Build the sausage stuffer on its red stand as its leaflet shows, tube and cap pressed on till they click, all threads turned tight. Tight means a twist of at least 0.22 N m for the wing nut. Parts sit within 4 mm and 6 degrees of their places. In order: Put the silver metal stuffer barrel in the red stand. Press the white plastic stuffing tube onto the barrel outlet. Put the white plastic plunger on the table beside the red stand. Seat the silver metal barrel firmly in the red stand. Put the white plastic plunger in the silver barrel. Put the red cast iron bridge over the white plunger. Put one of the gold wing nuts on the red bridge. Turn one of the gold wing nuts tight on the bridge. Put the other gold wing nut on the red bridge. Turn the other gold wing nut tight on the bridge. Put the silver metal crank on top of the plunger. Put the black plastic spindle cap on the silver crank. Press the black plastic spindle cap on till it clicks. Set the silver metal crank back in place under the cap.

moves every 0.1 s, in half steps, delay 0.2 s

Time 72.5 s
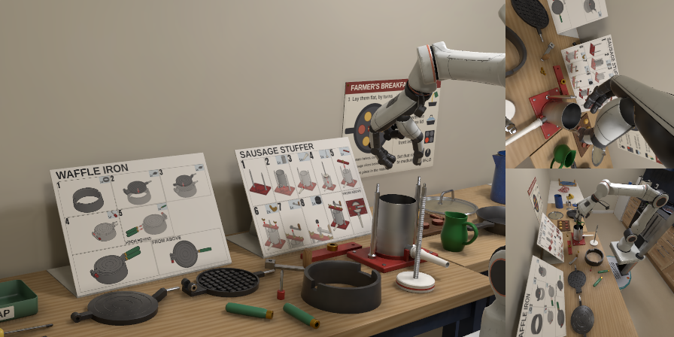C514 R600599703539585534416518552045t521530677i534598679m509596678r486557594l470555584e646541574

R500490470516512486500t501510498i499491498m500492498r500501497l500501498
R500490470516514486500t500504500i500499500m500499500r499500500l500500501
R500490470516514486500t500507499i500498499m500498499r500500499l500500499
R502490470516514486500t499497501i500503501m500503501r500500501l500500501
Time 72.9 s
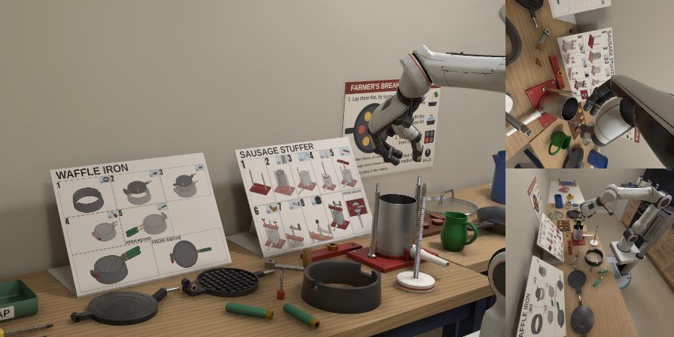C514 R600596697552575541424518563028t522540676i533590677m509590677r486557593l470556583e653543568

R502492470516514486500t500498501
R503494467517514483500t500498501
R505494465519516483500m500501500
R505494460521518482500
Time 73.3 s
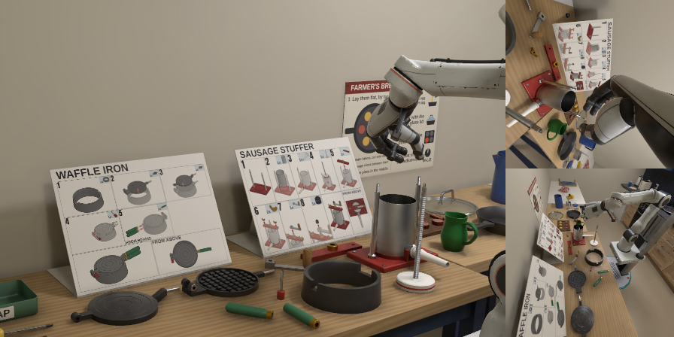C514 R601593690563564545433515572031t521539677i533593678m509592678r486557594l469556584e659544568

R506494458521520480500
R506498456521520480500
R506500451521520480500
R509508448521520480500
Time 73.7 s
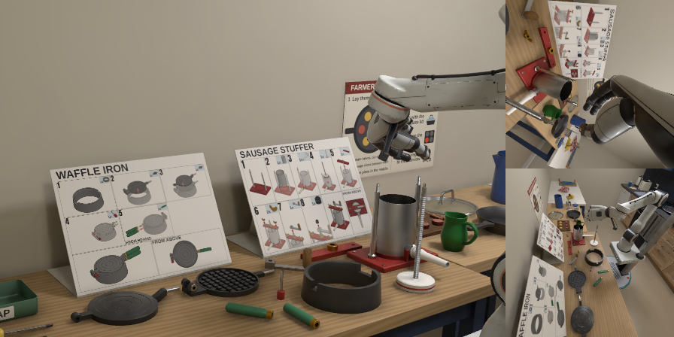C514 R602590681575547546444509582031t521540677i533593678m509593678r486557594l469556584e663544572

R511518445521520480500
R510528456516516484500
R507536477508512487500
R504532492
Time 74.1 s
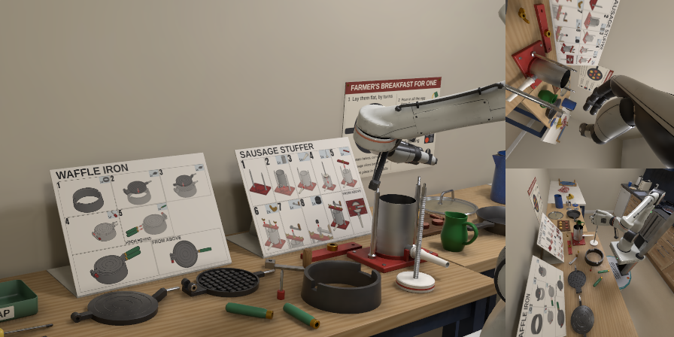C514 R604592670585530543455500589031t521540677i533593678m509593678r486557594l469556584e661543578

R502524499499506496500
R504512499
hold
hold
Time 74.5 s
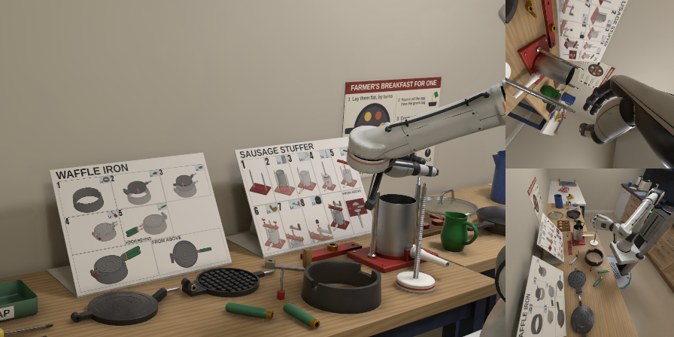C514 R604597667588525540459499591031t521540677i533593678m509593678r486557594l469556584e656542580

hold
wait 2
R501500504
hold
hold
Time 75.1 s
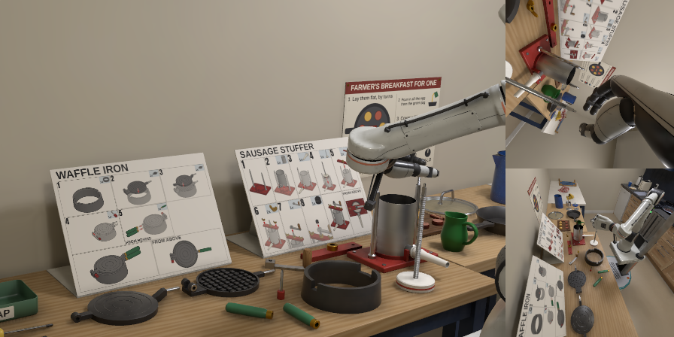C514 R605598667588526540459500591031t521540677i533593678m509593678r486557594l469556584e656542581

hold
R503506501500494500500
R502514499500488500500
R506526498500482500500
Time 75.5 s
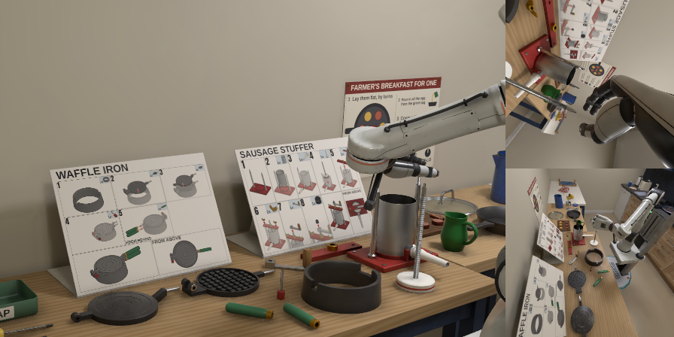C514 R604598668588526540459500591031t521540677i533593678m509593678r486557594l469556584e656542581

R506536498500480500500
R504548499500486500500
R502556499
R503558501
